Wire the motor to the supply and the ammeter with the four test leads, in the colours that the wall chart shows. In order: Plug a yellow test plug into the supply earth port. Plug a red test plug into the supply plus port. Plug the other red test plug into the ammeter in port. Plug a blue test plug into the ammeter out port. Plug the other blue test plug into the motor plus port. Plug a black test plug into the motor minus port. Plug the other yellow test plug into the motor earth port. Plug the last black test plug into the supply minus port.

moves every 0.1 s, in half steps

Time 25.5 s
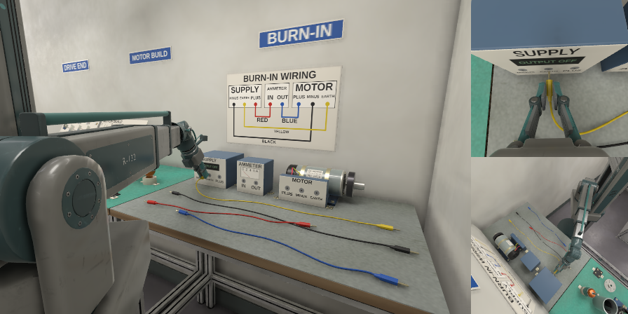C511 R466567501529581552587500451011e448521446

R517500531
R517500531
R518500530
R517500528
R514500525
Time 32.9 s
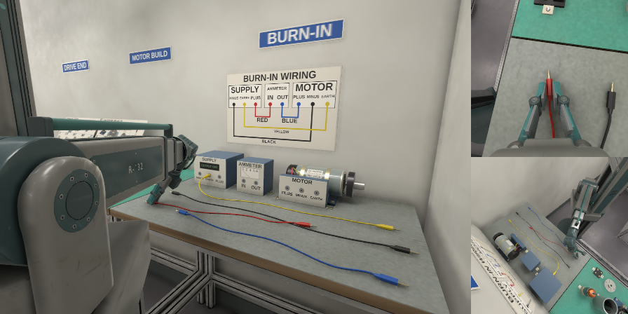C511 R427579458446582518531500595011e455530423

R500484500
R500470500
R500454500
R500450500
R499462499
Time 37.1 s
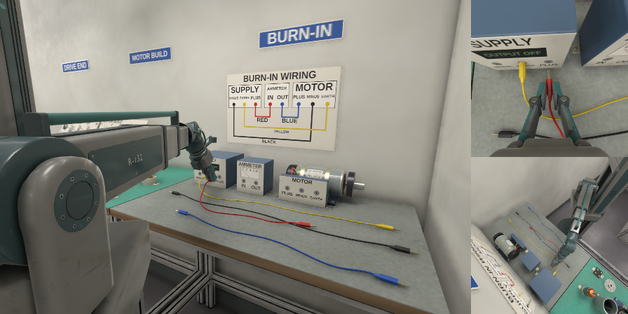C511 R475567491528582550587500451011e457521438

hold
R501500504
R504502510
R508502517
R513502521
R514500525
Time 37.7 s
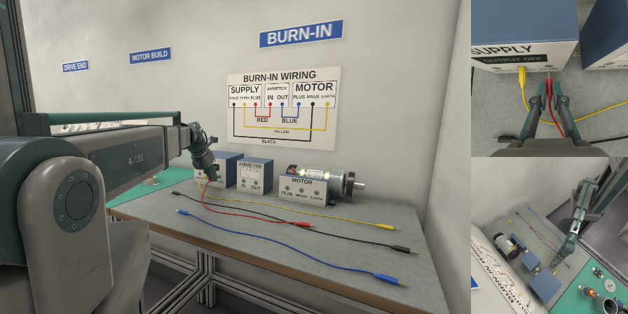C511 R476568494528582550587500451011e458521440

R517498528
R517498528
R518500530
R517500531
R517500528
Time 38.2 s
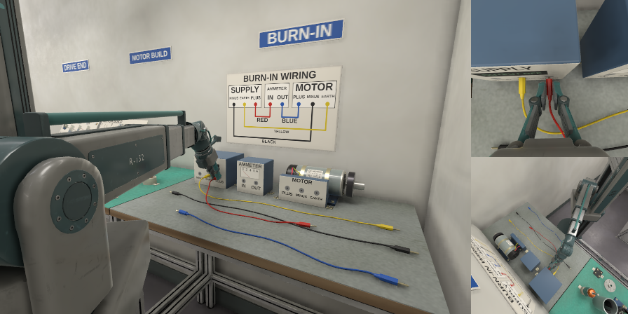C511 R479568498527583549587500451011e460520445

R514500525501500499500
hold
hold
hold
R504502507
R500502500
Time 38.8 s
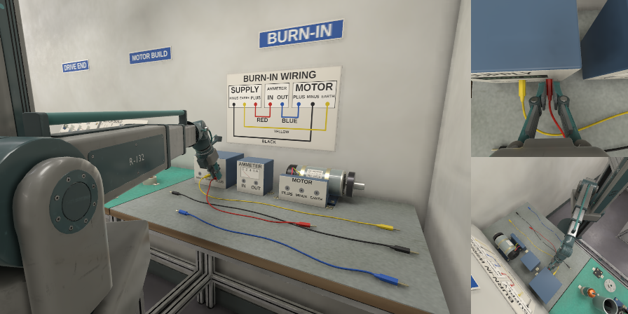C511 R479568499527583548587500451011e461520447

R499502499
hold
R500500497
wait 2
R500500497500500500514
hold
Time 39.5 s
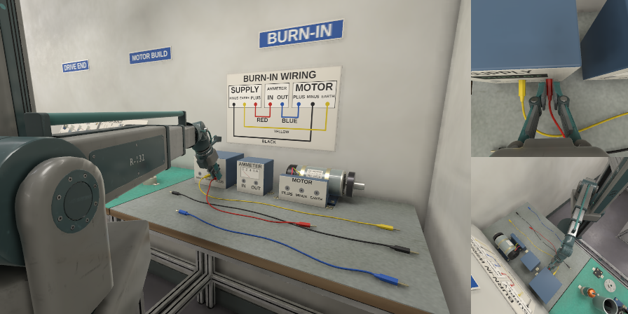C511 R479568499528582550587500451011e460521446

hold
hold
hold
hold
R494490494
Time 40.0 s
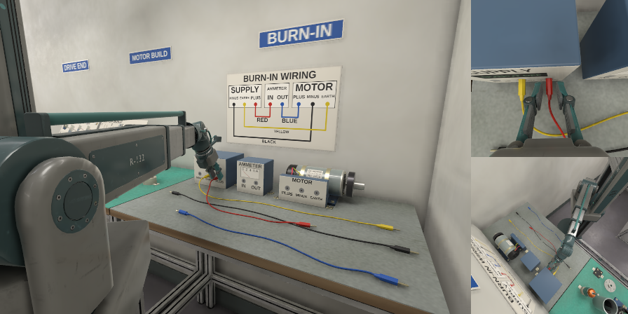C511 R479568499528582550587500451025e460521446

R489474483
R486454463500504500500
R487438442500510500500
R501438425500520500500
R523450415500532500500
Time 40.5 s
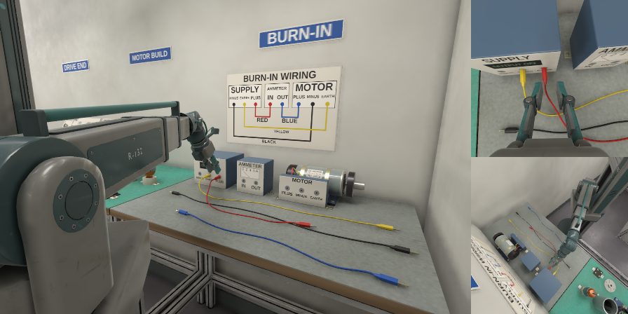C511 R478558489531582548584500446025e458513438

R548470412500540500500
R567490414500546500500
R576502418500548500500
R581508419499548499500
R582512421499548499500
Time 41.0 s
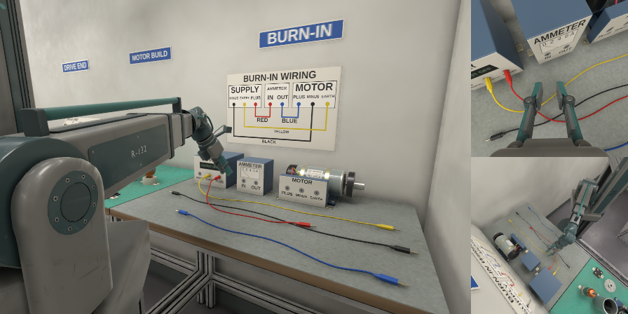C511 R491556472544582536563500422025e462511428

R581512419499548499500
R581512419500550500500
R581510419500550500500
R581512419500550500500
R581510419499548499500
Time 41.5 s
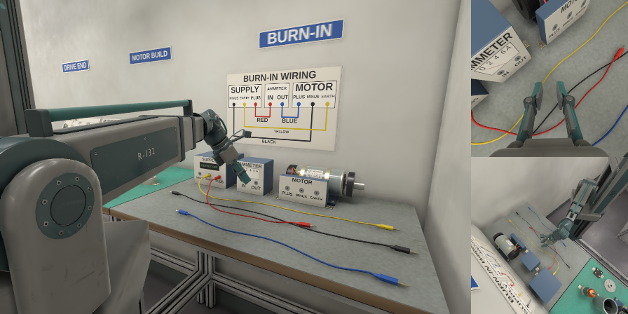C511 R508559456553582519533501405025e471513422

R581512419499548499500
R581510419499548499500
R579510421500548500500
R579510421500548500500
R581510419500548500500
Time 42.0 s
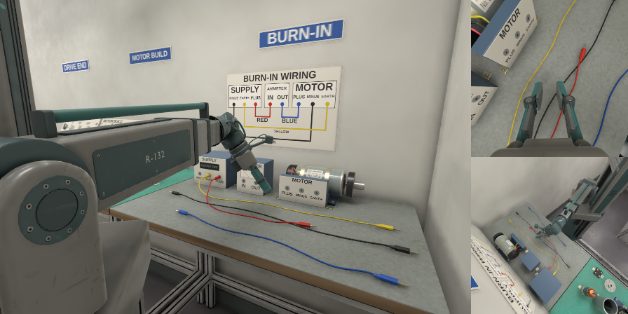C511 R525561440557582500500501400025e483515417

R581512419500548500500
R579510421500548500500
R576510421497544500500
R572510428497536500500
R564508436499524499500
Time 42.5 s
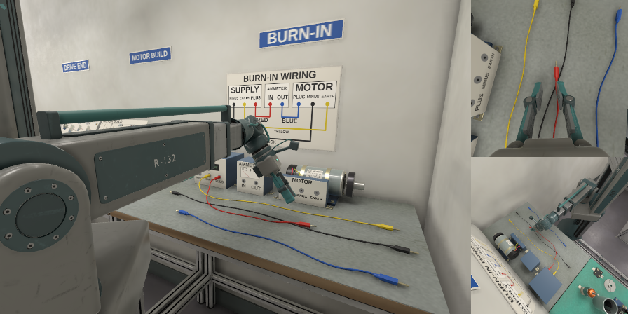C511 R541563425554583483470500405025e497516413

R547506453500514500500
R525504472
hold
hold
hold
R506518497500498500493
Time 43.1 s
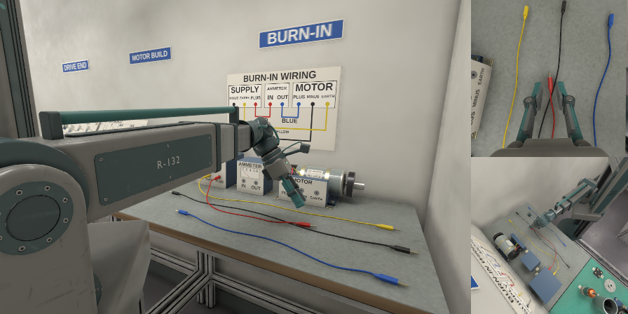C511 R545564420553583481466500406025e503517409

R511540494500494500500
R516558493500492500500
R516564493500492500500
R510558496
R506546497
